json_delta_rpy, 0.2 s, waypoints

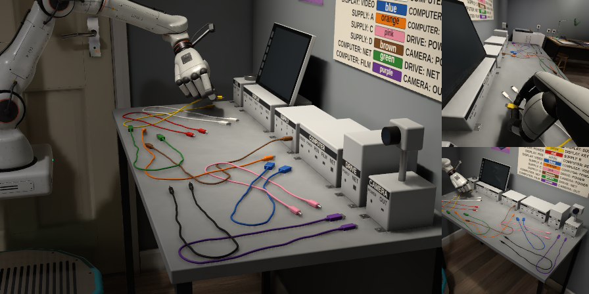R 716 1 847, 44 -13 -89, -26 -97 1, 0, tips 24 53 154, 26 80 156, 9 64 90, -14 61 80, -31 59 72. Base. Camera 262 -1905 1327, 23 92 -31, 97 -24 -1

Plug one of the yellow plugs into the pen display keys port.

{"arm": {"position": {"x": 2.0, "y": 14.2, "z": -5.1}, "rotation": {"roll": 0.3, "pitch": 1.1, "yaw": 7.5}, "thumb": {"thumb_x": 3.1, "thumb_y": 19.9, "thumb_z": -9.9}, "index": {"index_x": 3.8, "index_y": -18.3, "index_z": -10.3}, "middle": {"middle_x": 0.0, "middle_y": -0.3, "middle_z": 0.5}, "ring": {"ring_x": -0.2, "ring_y": 0.1, "ring_z": 0.4}, "little": {"little_x": 0.5, "little_y": -0.8, "little_z": 0.9}}, "base": {"forward": -0.2, "left": 0.0, "turn_left": 0.0}}
